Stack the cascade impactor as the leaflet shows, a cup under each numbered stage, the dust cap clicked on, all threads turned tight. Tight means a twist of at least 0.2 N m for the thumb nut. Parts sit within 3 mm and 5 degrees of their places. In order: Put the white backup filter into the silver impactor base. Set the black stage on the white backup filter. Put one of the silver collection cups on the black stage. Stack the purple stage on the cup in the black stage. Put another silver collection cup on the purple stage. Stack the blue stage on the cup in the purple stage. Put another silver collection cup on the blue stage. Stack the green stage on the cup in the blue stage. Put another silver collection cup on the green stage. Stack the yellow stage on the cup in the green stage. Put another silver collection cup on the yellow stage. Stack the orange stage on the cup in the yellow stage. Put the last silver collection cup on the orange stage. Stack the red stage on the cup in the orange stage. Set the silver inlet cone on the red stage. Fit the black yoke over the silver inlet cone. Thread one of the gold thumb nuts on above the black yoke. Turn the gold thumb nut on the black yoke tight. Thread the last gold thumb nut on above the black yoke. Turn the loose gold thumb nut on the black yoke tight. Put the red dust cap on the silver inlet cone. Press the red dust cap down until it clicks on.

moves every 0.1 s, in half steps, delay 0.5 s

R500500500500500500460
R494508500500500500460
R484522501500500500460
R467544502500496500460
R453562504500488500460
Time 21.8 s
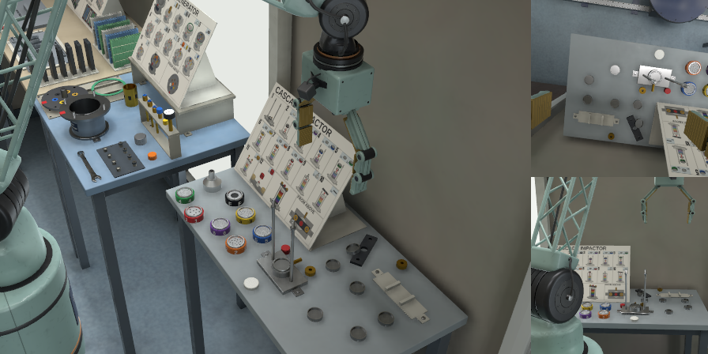C538 R532691515500600500448500586176e421566514

R442578503500480500460
R437588505500472500460
R432592504500468500460
R429592501500464500460
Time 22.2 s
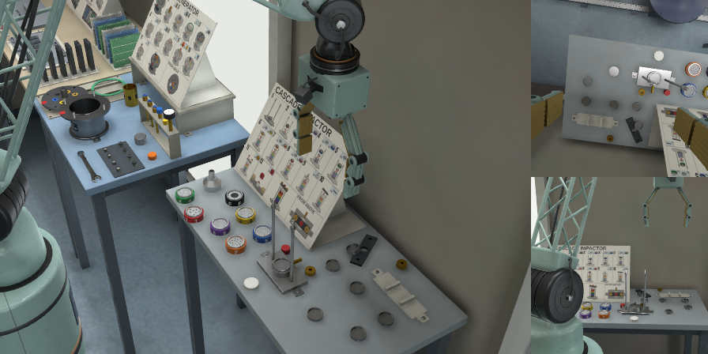C538 R530694515500600500448500585146e421566514

R431592501500462500469
R434594502501462502500
R439596506501464502500
R444596509501464502500
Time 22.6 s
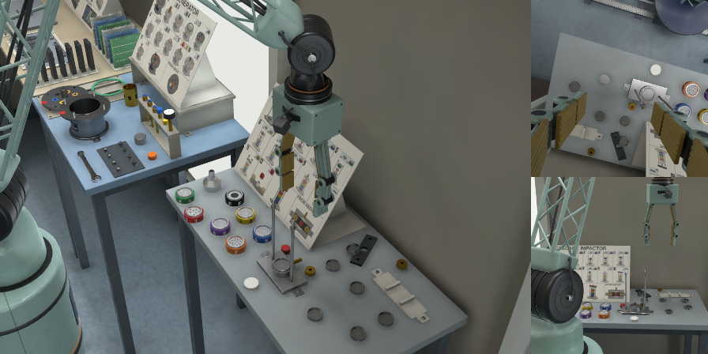C538 R518712516500600500435500576088e418564514

R451598517501466502500
R459602523500470500500
R468602531500478500500
R475602535500486500500
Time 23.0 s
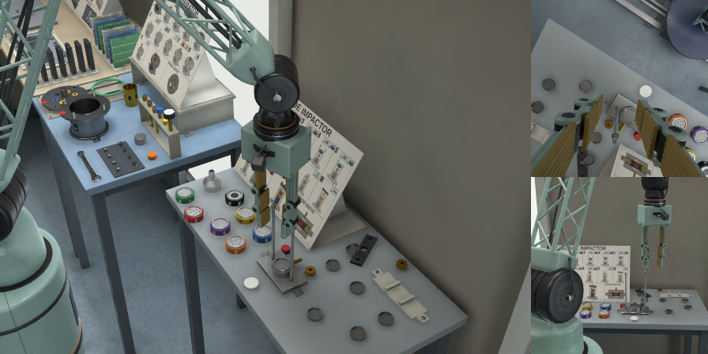C538 R504732517500600500416500555050e418565515

R485600538501492502500
R489594539
R495576531
R498554521
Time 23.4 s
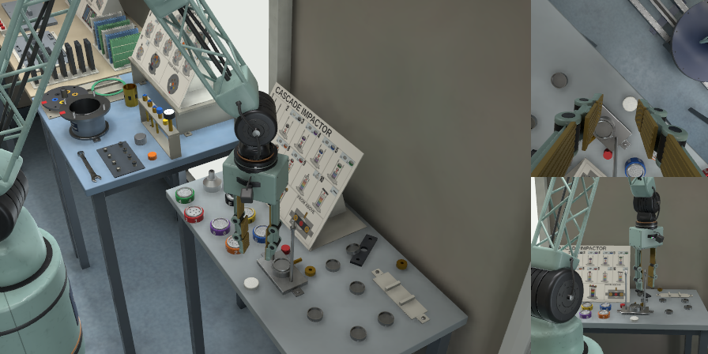C538 R493756522500600500405500532050e431571518

R497530511
R500512506
hold
hold
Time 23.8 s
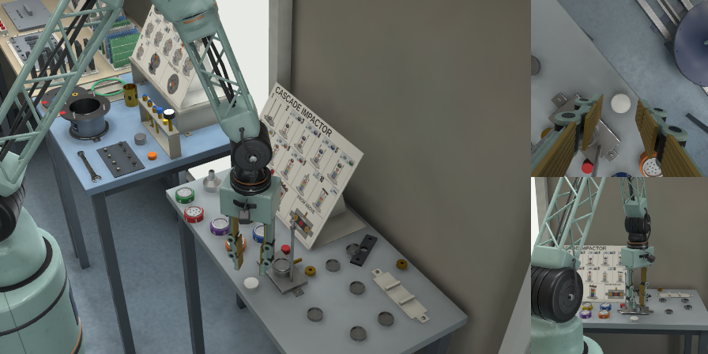C538 R491774529499600499404499529050e444579523

R500502500
R500512500
R500524500
R500534500
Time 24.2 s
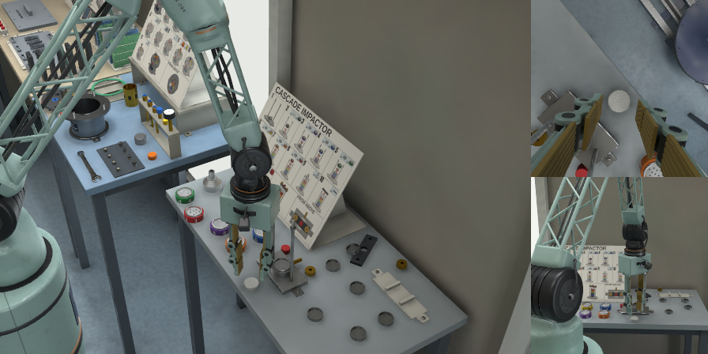C538 R491780531499600500404500529050e451584526

R500536500
R501530502
R500518500
R500508500
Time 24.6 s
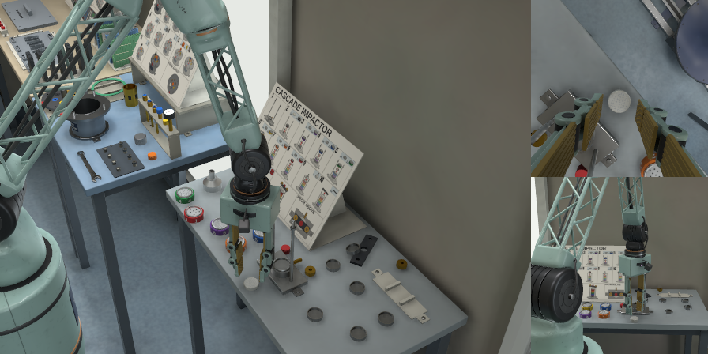C538 R491781531500600500404500529050e452585526

hold
hold
R500498500499498498484
R500500500
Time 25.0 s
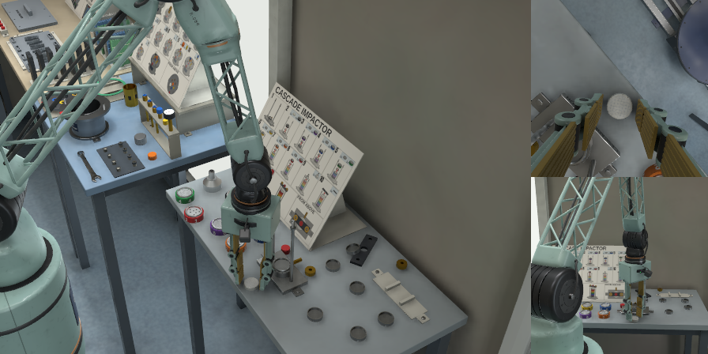C538 R491788531499600500404499529050e459591527

R500500500500500500500
hold
R500500500
hold
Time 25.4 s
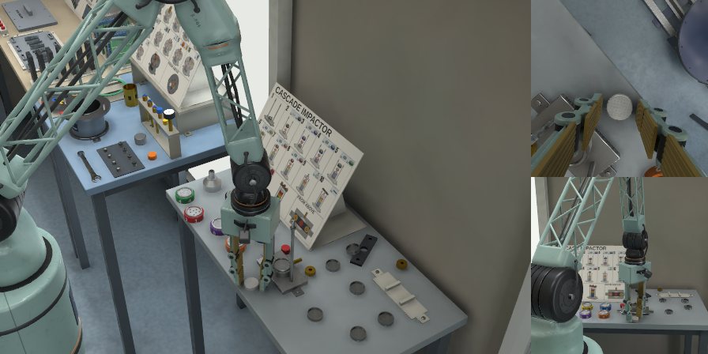C538 R491789531500600500404500529050e459591527

R500500500500500500496
hold
hold
R500486500500498500500
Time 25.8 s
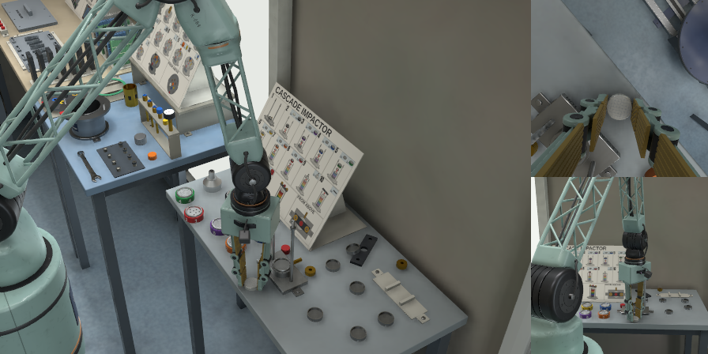C538 R491789531500600500404500529036e459591527

R501470502500494500500
R503460503500486500500
R508458506500476500500
R509460510501468502500
R512462513500464500500
R517468516500464500500
R517470516500464500500
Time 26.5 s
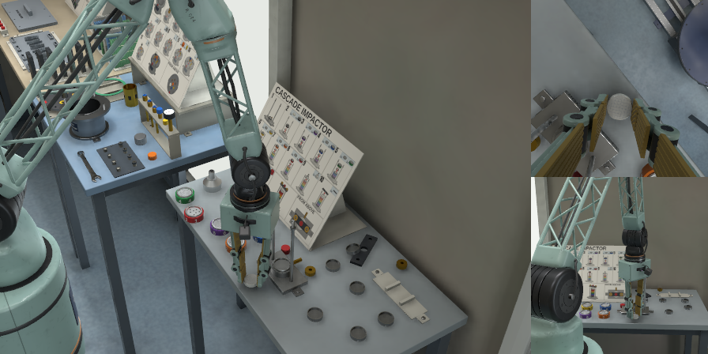C538 R491785531500600500403500526036e456589527

R521472514500462500500
R523476514502462499500
R526482511502464499500
R530488508500464500500
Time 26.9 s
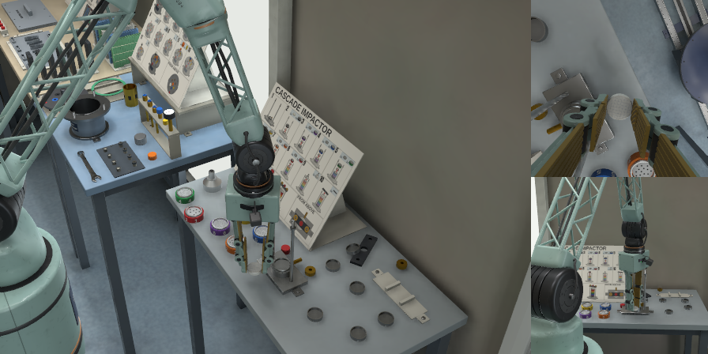C538 R493776533500600500400500502036e449583527

R534494508500462500500
R535500510500462500500
R534506515502464499500
R531512518501464497500
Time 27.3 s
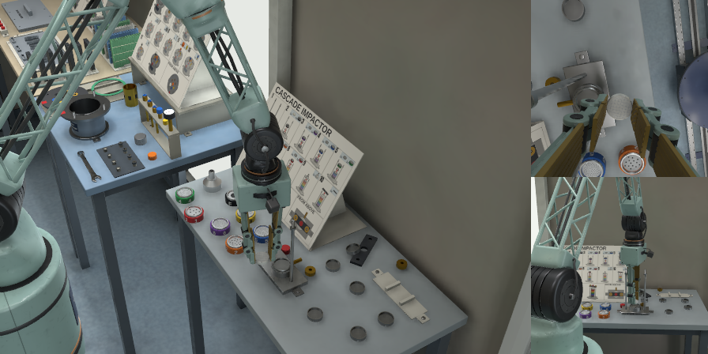C538 R499770537500600500404500472036e446581528

R526522515501466497500
R518532511499470498500
R510532505499478498500
R505526503501488497500
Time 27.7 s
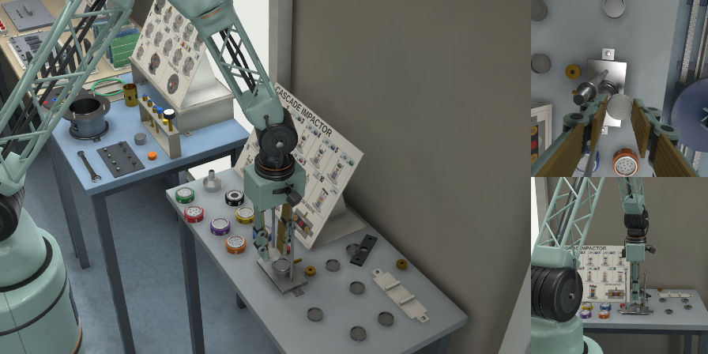C538 R505770538499600500414499449036e448582529

R500516500501494497500
hold
hold
hold
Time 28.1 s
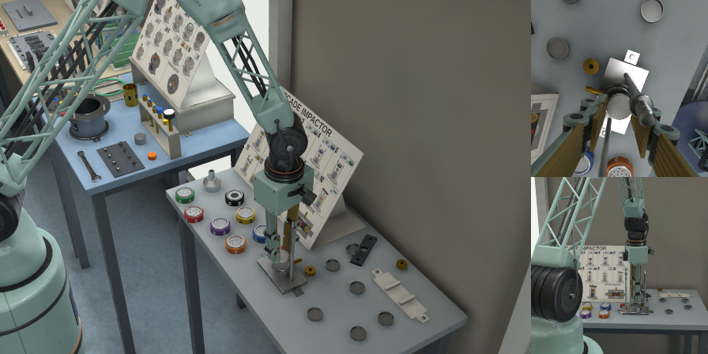C538 R510776541499600500429499429036e455588531

R501506502
R501512502
R501514502
R500510500
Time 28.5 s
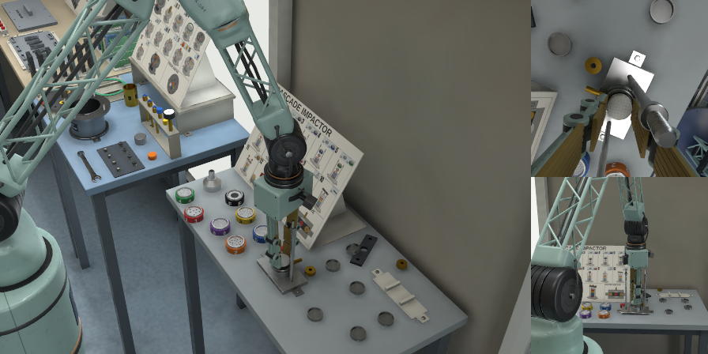C538 R510778541500600500431500427036e456589531

R499510498
R499510498
hold
hold
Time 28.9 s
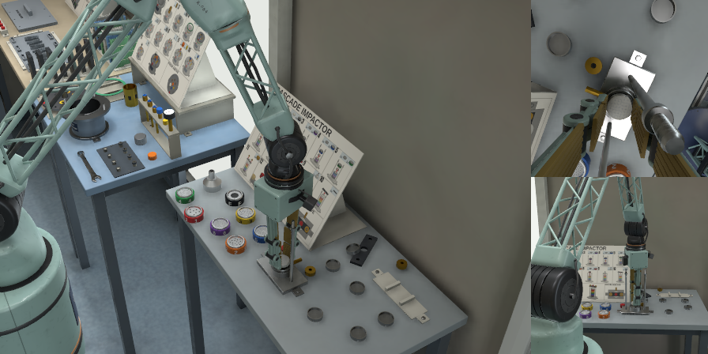C538 R510780542500600500431500428036e457590532

hold
R500500500500500500512
hold
hold
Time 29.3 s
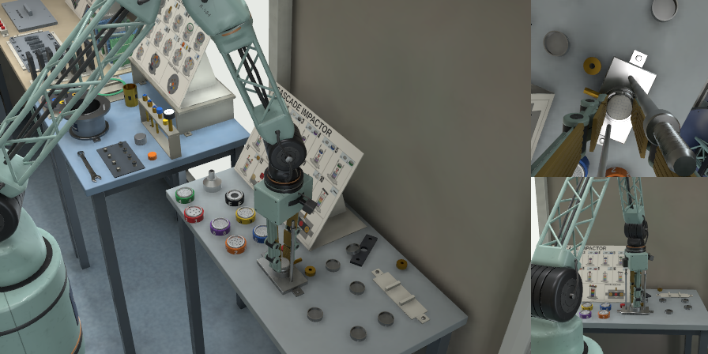C538 R510781541500600500431500428036e458591532

hold
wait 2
R501494502
R499480503
R495472510
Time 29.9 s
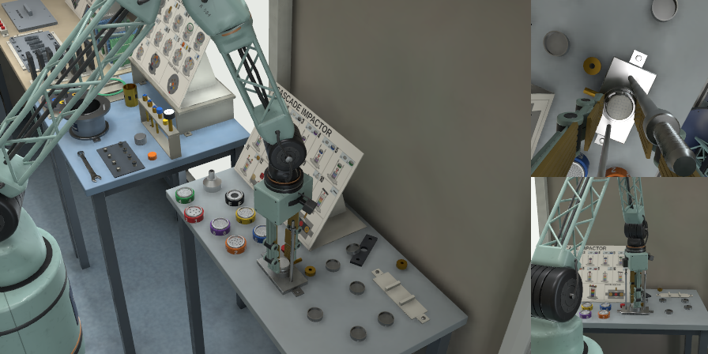C538 R510781541500600500431500428049e458591532

R486472523
R481482539500500500521
R474490550
R472498553
R473500555501500502500
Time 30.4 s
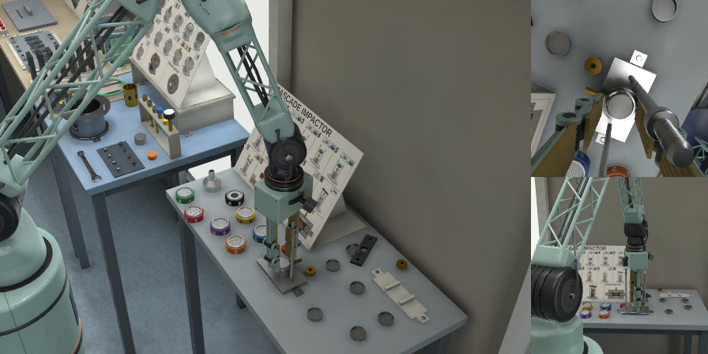C538 R510780542500600500431500428049e457590532

R474498556
R474498556
R471498561
R467500569
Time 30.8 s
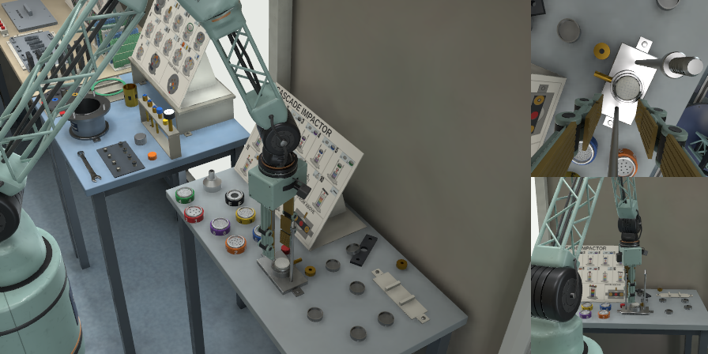C538 R505775550501600500431500428062e451586538

R462504579
R459508588
R456510595
R456506600
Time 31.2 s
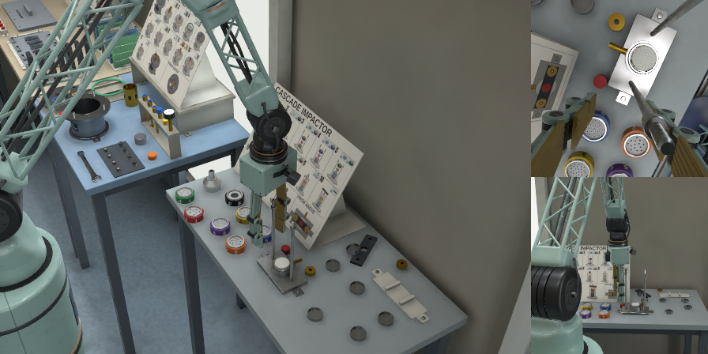C538 R500775562500600499431500428070e448586547

R454502600
R454500600
R456502595
R462502585
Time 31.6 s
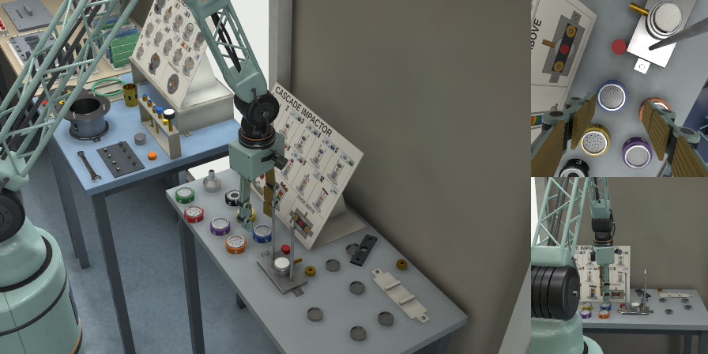C538 R492776580501600499431500428070e443586559

R469508568
R479514548
R489514526
R497508509
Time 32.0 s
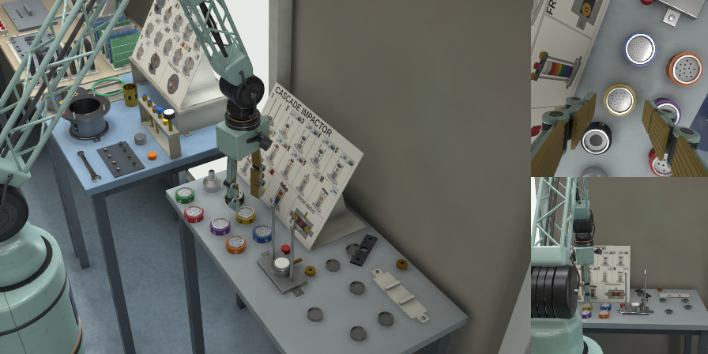C538 R484777598501600499431499428070e438587569

hold
hold
R500512500
R499524503
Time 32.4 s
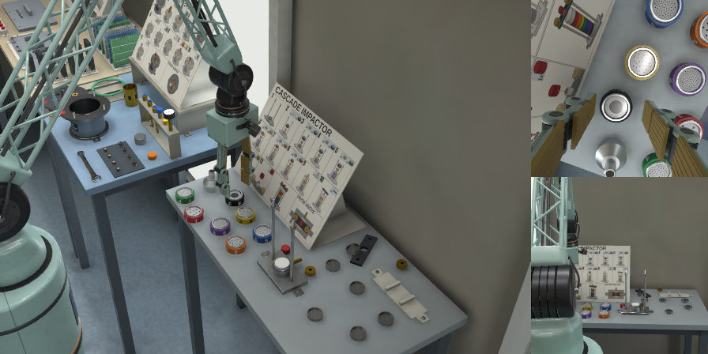C538 R477778613501600499431499428070e434589579

R499534503
R498534501
R500526500
R500518500
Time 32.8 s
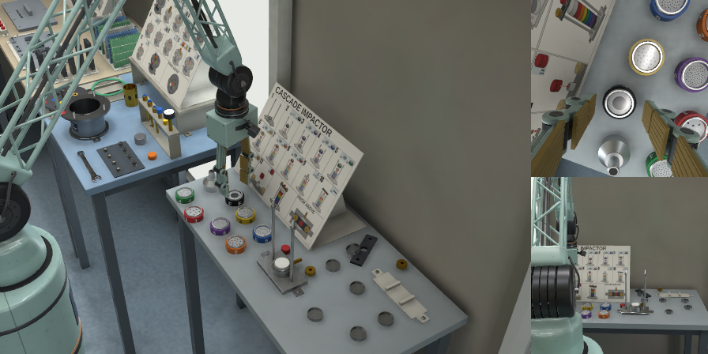C538 R477779614500600500431500428070e435590580

R500508500
hold
R500500500
R500500500500500500481
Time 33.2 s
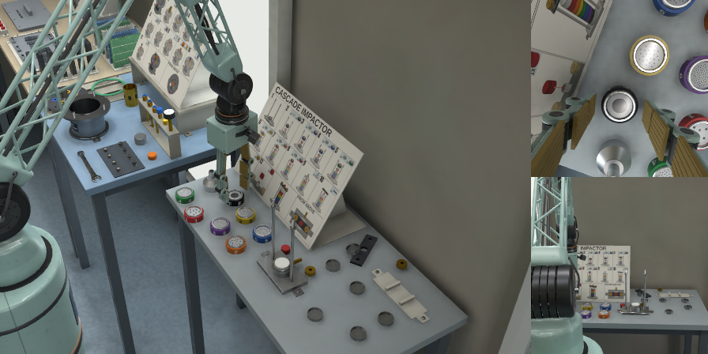C538 R476786614500600500431500428070e439594583

R500500500
hold
hold
hold
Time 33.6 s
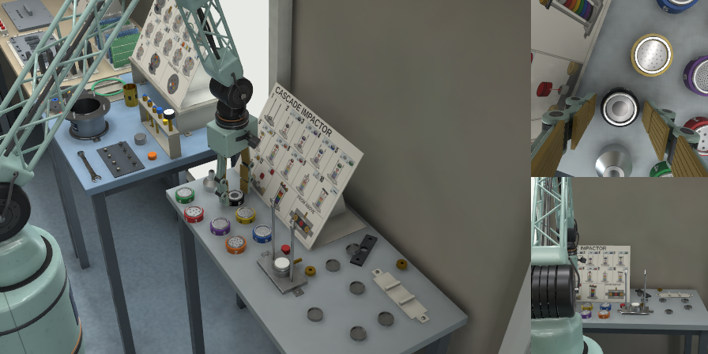C538 R476788614500600500431500428070e439595584

hold
hold
R500500500500500500494
hold
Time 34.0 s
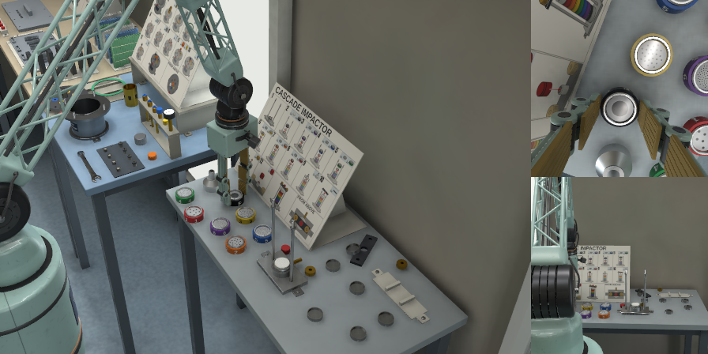C538 R476788614500600500431500428055e439595584

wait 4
R502484499
R505466496
R516444484
R531436471
R551434455
R566442442
R575454432
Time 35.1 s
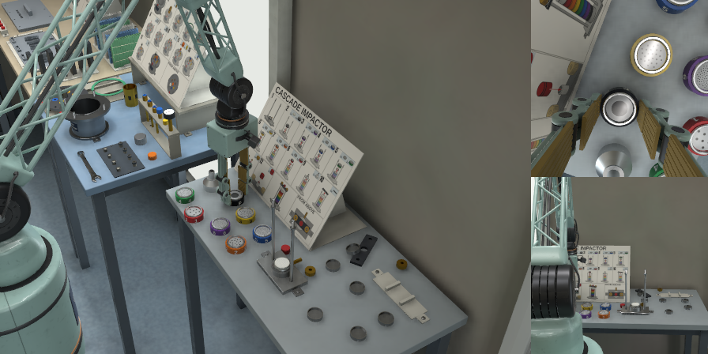C538 R476787614500600500431500428055e439595583

R578460429
R578466427
R577472426
R577480424
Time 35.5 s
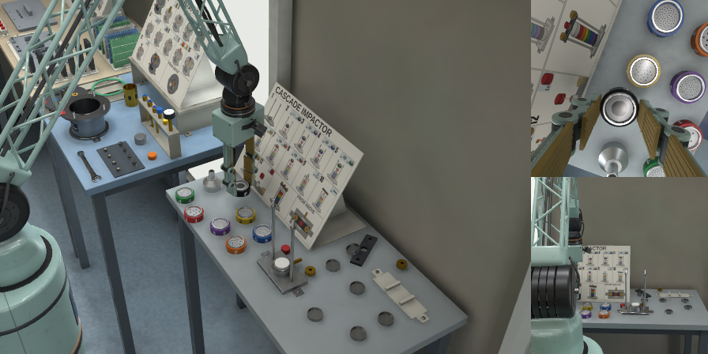C538 R484772607500600501431501428055e436586570

R578486421
R575494418
R569502413
R558516411
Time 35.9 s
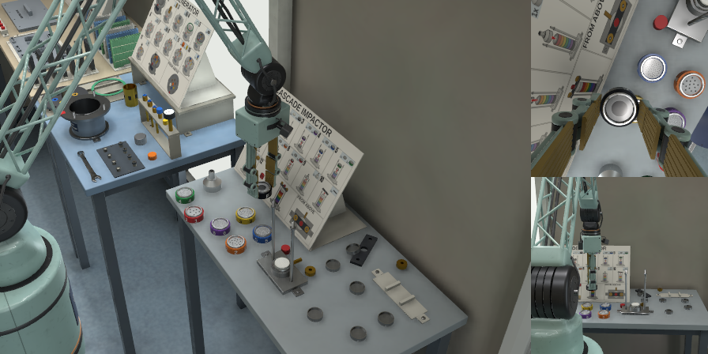C538 R500764592499600501431500428055e441584557

R545526408
R519536412
R494538420
R470534430
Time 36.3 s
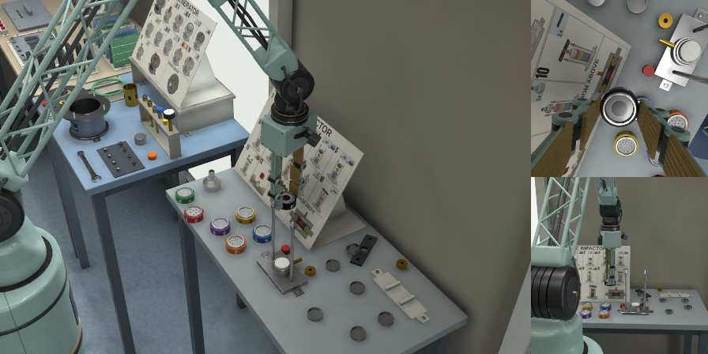C538 R514761578498600501431500428055e446585549

R454528441
R449524451
R452520461
R464524471
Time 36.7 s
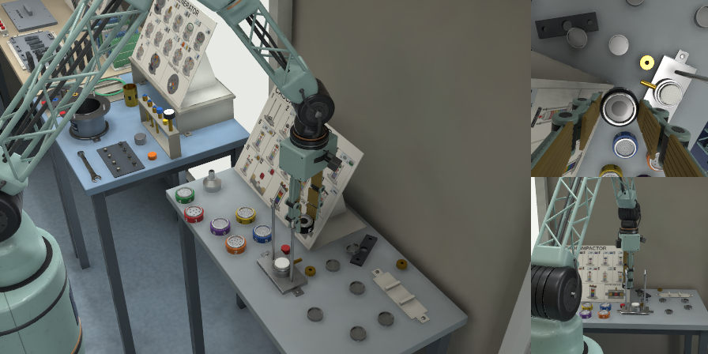C538 R523766559499600502431500428055e454588539

R476526482
R489518491
hold
hold
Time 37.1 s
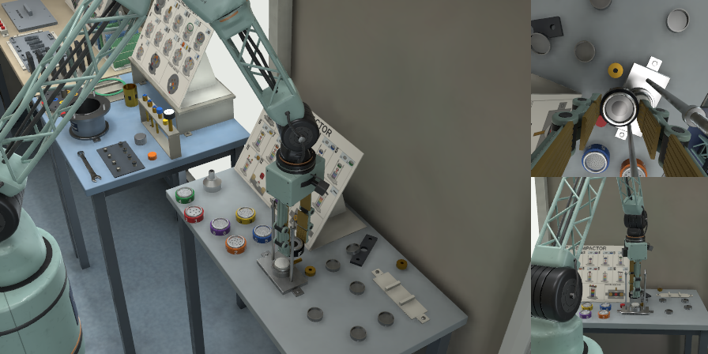C538 R515772546501600501431501428055e454587533

hold
R501508502
R501514502
R501514502
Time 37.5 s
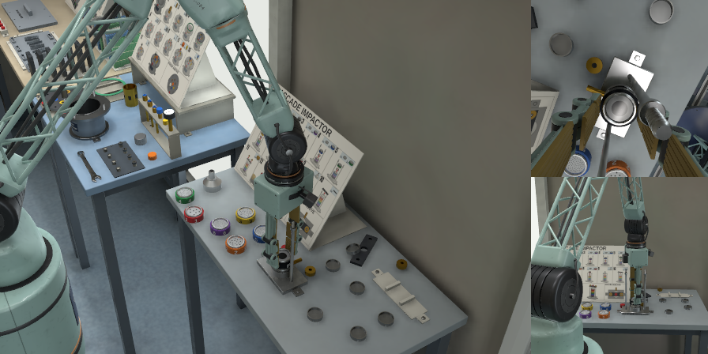C538 R510777541500600500431500428055e455588531

R500510500
R500508500
R500510500
hold
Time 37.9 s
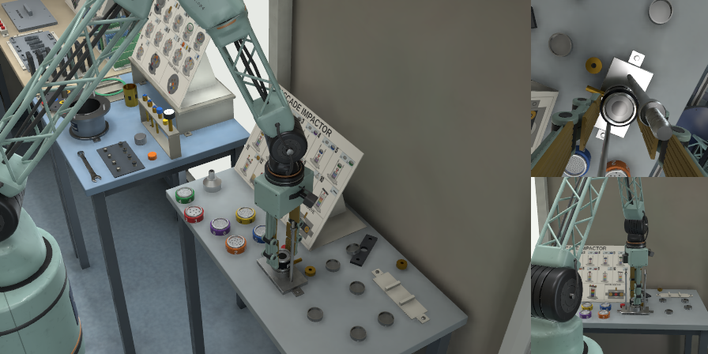C538 R510777541500600500431500428055e455588532

hold
R500502500500500500512
hold
hold
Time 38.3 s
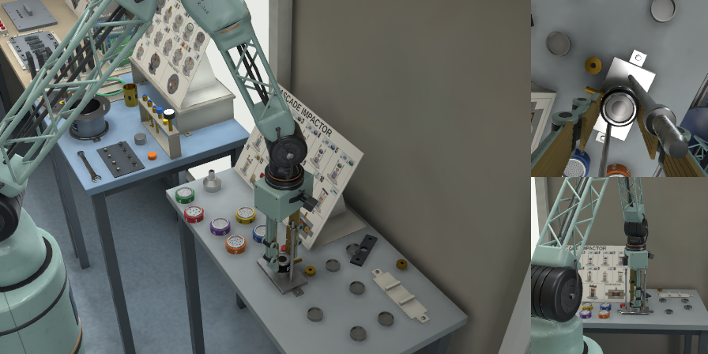C538 R510780542500600500431500428055e458590532

hold
R500498500
R500484500
R500468500
R503454503
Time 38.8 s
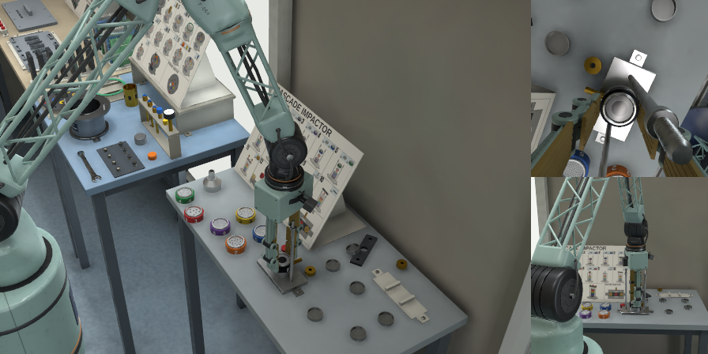C538 R510780542500600500431500428059e458590532

R507448510
R516454524
R524464536500500500483
R535480544
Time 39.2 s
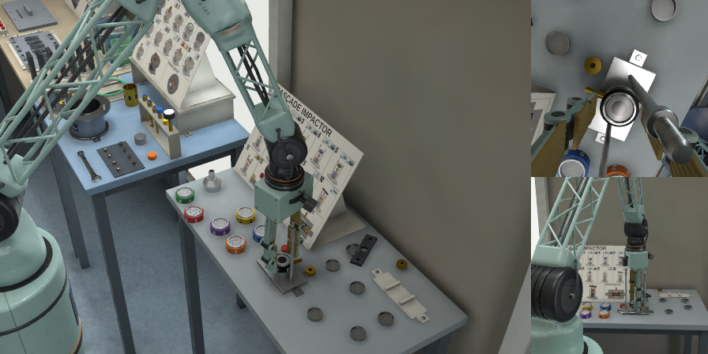C538 R510778542500600500431500428067e455588532

R542490541
R556496526
R568502508502496499500
R581514489502488499500
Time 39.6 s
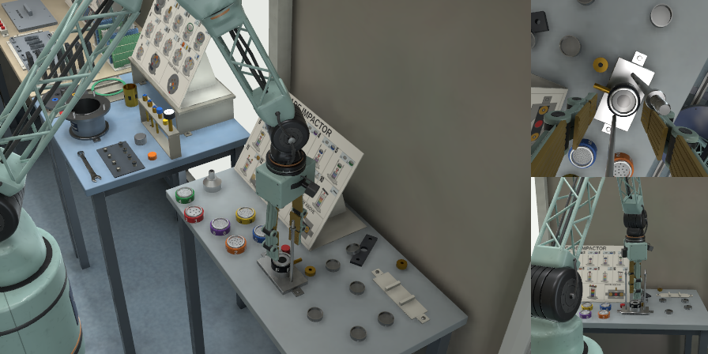C538 R511769544500600500431500428067e450584532

R586530481502480499500
R580546481501480497500
R562554485501484496500
R539550490
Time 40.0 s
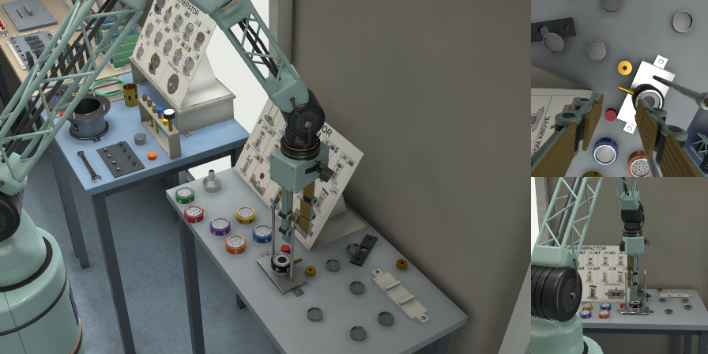C538 R520766552500600499431499428050e452587536

R519540494
R506520498
R502508499
hold
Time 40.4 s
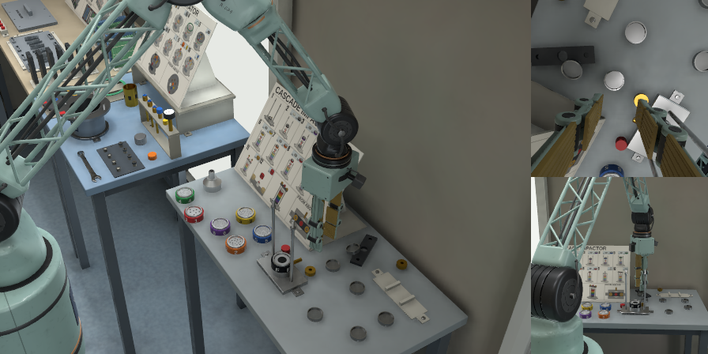C538 R537771549498600500440499420050e464597534

hold
R500512500500498500500
R500524500
R501536502500500500500
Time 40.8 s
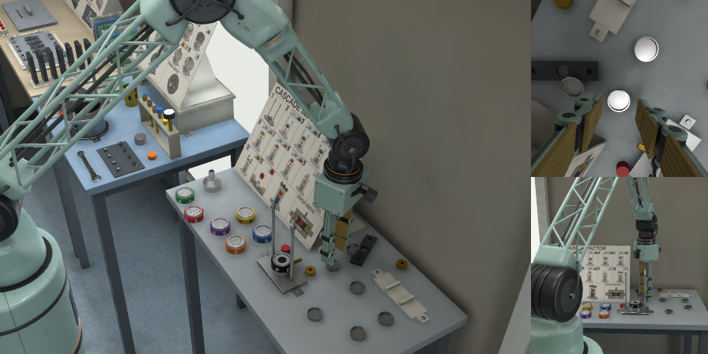C538 R543780548499600500443500418050e471603534

R498536501
R498530501
R500520500
R500510500
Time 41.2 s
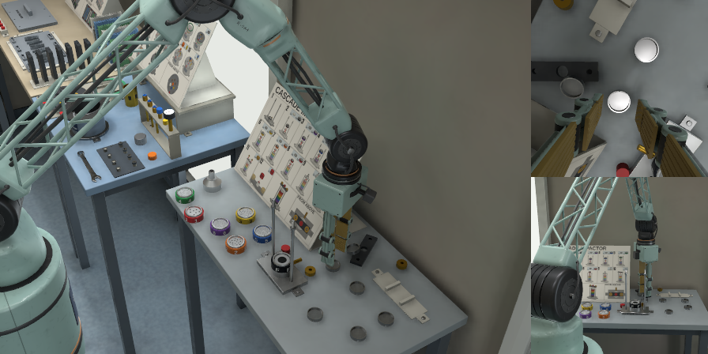C538 R543780547500600500443500418050e471603534

hold
hold
R500500500500500500484
R500500500
